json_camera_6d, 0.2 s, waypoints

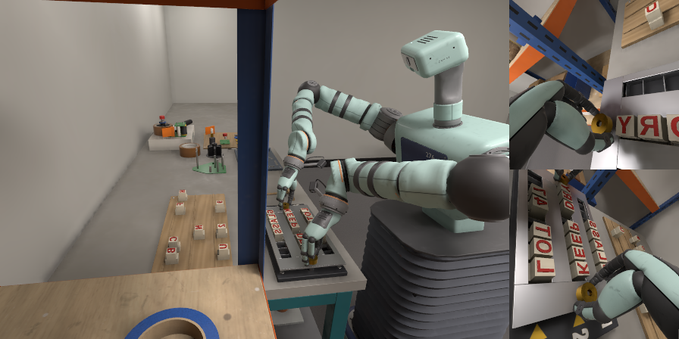R 96 108 890, -3 93 38, -61 28 -74, 18, tips 15 18 104, 12 61 105, 6 37 56. L 132 201 659, -2 93 38, 64 -28 71, 18, tips 13 -18 104, 13 -62 106, 6 -36 59. Base. Camera 470, 2 -93 -37
{"right": {"position": [0.096, 0.108, 0.890], "rotation": [0.788, 0.250, -0.562, -0.615, 0.282, -0.736], "gripper": 0.018, "thumb": [0.015, 0.018, 0.104], "index": [0.012, 0.061, 0.105], "middle": [0.006, 0.037, 0.056]}, "left": {"position": [0.132, 0.201, 0.659], "rotation": [-0.766, -0.257, 0.590, 0.643, -0.278, 0.713], "gripper": 0.018, "thumb": [0.013, -0.018, 0.104], "index": [0.013, -0.062, 0.106], "middle": [0.006, -0.036, 0.059]}, "base": [0.000, 0.000, 0.000]}

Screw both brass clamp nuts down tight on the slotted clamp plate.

{"right": {"position": [0.096, 0.108, 0.889], "rotation": [0.796, 0.239, -0.557, -0.605, 0.284, -0.744], "gripper": 0.019, "thumb": [0.014, 0.018, 0.104], "index": [0.012, 0.060, 0.105], "middle": [0.005, 0.037, 0.061]}, "left": {"position": [0.133, 0.202, 0.658], "rotation": [-0.773, -0.247, 0.584, 0.634, -0.279, 0.721], "gripper": 0.019, "thumb": [0.013, -0.017, 0.105], "index": [0.013, -0.061, 0.106], "middle": [0.006, -0.036, 0.061]}, "base": [0.000, 0.000, 0.000]}
